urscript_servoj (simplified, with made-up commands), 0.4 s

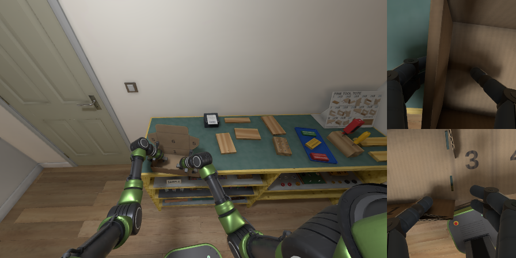R joints -17 4 104 30 -72 118, 540 -41 59, 26 -1 -97, -29 -96 -7, 54, tips 0 -36 145, 12 35 147, -12 35 146. L joints -2 25 71 36 -90 75, 656 145 24, 26 4 -96, -22 -97 -10, 55, tips 0 36 145, 12 -35 146, -12 -36 147. Torso joints 682. Base. Camera 109 -14 840, 70 -10 -71, -15 -99 0
right: servoj([-0.2913, 0.0639, 1.8129, 0.5210, -1.2575, 2.0658])
right: rq_move(146)
right: set_thumb([0.000, -0.036, 0.145])
right: set_index([0.012, 0.035, 0.147])
right: set_middle([-0.012, 0.035, 0.146])
left: servoj([-0.0300, 0.4290, 1.2430, 0.6293, -1.5779, 1.3079])
left: rq_move(145)
left: set_thumb([0.000, 0.036, 0.145])
left: set_index([0.012, -0.035, 0.146])
left: set_middle([-0.012, -0.036, 0.147])
set_torso([0.682])
set_base([0.000, 0.000, 0.0000])

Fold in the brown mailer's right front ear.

right: servoj([-0.3118, -0.0238, 1.9922, 0.3369, -1.2011, 2.1651])
right: rq_move(144)
right: set_thumb([0.000, -0.037, 0.145])
left: servoj([-0.0428, 0.4247, 1.2049, 0.5776, -1.5479, 1.2992])
left: rq_move(142)
left: set_thumb([0.000, 0.038, 0.147])
left: set_middle([-0.012, -0.035, 0.147])
set_torso([0.680])
set_base([0.000, 0.000, 0.0001])
